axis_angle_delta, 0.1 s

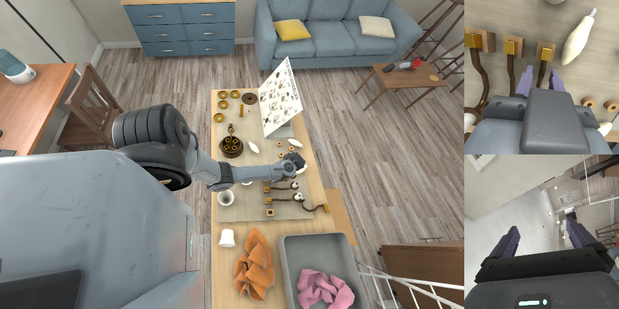R 580 -395 1515, 98 -5 18, 18 24 -95, 94. L 419 352 855, -24 1 -97, 5 100 0, 36. Base. Head 85 63. Camera 166 62 1757, 4 44 -89, 100 -9 0

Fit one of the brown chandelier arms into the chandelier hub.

right position: 0.0 0.0 0.0
left position: 0.0 0.0 -0.2; rotation: 0.47 -0.86 -0.18 0.2
base: 0.0 0.0 0.0
head: -0.1 0.0
